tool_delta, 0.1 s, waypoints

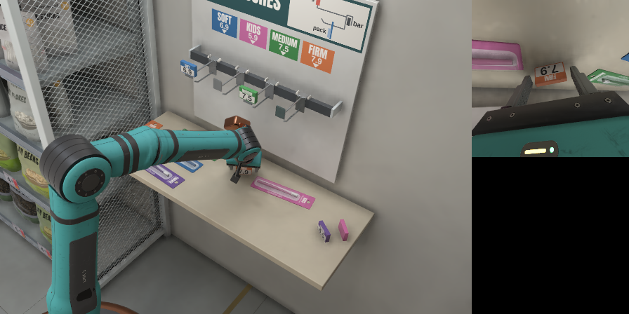R 69 1082 1208, 5 87 50, -100 0 10, 74. Camera 1111, 2 65 76, 100 -4 0

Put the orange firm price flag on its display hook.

R500499500499499498478
